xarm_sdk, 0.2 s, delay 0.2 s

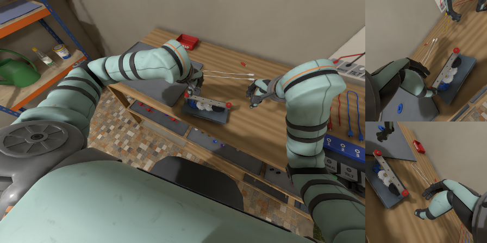R 438 -105 215, -1 0 -100, 97 25 0, 35, tips 13 16 105, 20 63 105, 5 64 105. L 420 103 213, 0 0 -100, -96 27 0, 35, tips 13 -16 105, 20 -63 105, 5 -64 105. Base. Head 20 58. Camera 106 24 578, 42 18 -89, 34 -94 -3
right.set_servo_cartesian([438.0, -104.6, 214.5, -179.7, -0.1, 104.8])
right.set_gripper_position(373)
right.move_thumb(12.7, 15.5, 104.6)
right.move_index(19.6, 63.2, 105.3)
right.move_middle(5.2, 63.7, 105.1)
left.set_servo_cartesian([420.4, 103.4, 212.7, -180.0, 0.0, -105.4])
left.set_gripper_position(373)
left.move_thumb(12.7, -15.5, 104.6)
left.move_index(19.6, -63.3, 105.3)
left.move_middle(5.3, -63.7, 105.1)
base.move(0.0, 0.0, 0.0)
head.move(20.1, 57.7)

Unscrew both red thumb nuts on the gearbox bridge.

right.set_servo_cartesian([437.0, -104.6, 191.5, -180.2, -0.2, 104.8])
right.set_gripper_position(377)
right.move_thumb(12.8, 15.2, 104.6)
right.move_index(19.8, 62.6, 105.6)
right.move_middle(5.2, 63.8, 105.1)
left.set_servo_cartesian([419.9, 103.5, 190.3, -180.1, -0.1, -105.4])
left.set_gripper_position(378)
left.move_thumb(12.8, -15.2, 104.6)
left.move_index(19.8, -62.7, 105.6)
left.move_middle(5.3, -63.9, 105.0)
